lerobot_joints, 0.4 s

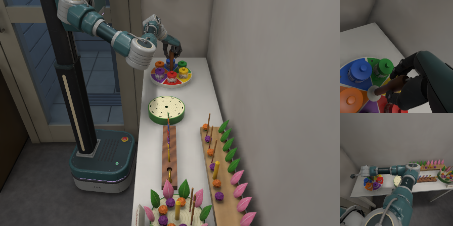R joints 70 25 -93 119 33 -75 73, 444 89 132, 1 1 -100, 89 45 2, 24, tips 17 27 125, 24 64 126, 7 67 125, -10 43 56, -22 42 51. Torso joints 747. Base. Camera 560 -1229 841, -7 76 -64, 99 10 2
{"j1.pos": 70.2, "j2.pos": 25.4, "j3.pos": -92.8, "j4.pos": 118.9, "j5.pos": 32.8, "j6.pos": -75.3, "j7.pos": 72.6, "grip.pos": 25, "thumb_x.pos": 16.7, "thumb_y.pos": 27.2, "thumb_z.pos": 124.6, "index_x.pos": 23.7, "index_y.pos": 64.4, "index_z.pos": 125.8, "middle_x.pos": 6.8, "middle_y.pos": 67.0, "middle_z.pos": 125.1, "ring_x.pos": -10.2, "ring_y.pos": 42.6, "ring_z.pos": 56.0, "little_x.pos": -21.9, "little_y.pos": 41.9, "little_z.pos": 50.6, "t1.pos": 747.4, "forward.pos": 0.0, "left.pos": 0.0, "turn_left.pos": 0.0}

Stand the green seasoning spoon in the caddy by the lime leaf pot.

{"j1.pos": 71.1, "j2.pos": 25.3, "j3.pos": -91.9, "j4.pos": 119.7, "j5.pos": 34.3, "j6.pos": -76.4, "j7.pos": 72.4, "grip.pos": 44, "thumb_x.pos": 15.7, "thumb_y.pos": 17.6, "thumb_z.pos": 124.1, "index_x.pos": 23.7, "index_y.pos": 75.4, "index_z.pos": 125.3, "middle_x.pos": 6.8, "middle_y.pos": 75.6, "middle_z.pos": 125.3, "ring_x.pos": -10.1, "ring_y.pos": 40.3, "ring_z.pos": 62.3, "little_x.pos": -21.5, "little_y.pos": 39.7, "little_z.pos": 55.3, "t1.pos": 747.4, "forward.pos": 0.0, "left.pos": 0.0, "turn_left.pos": 0.0}
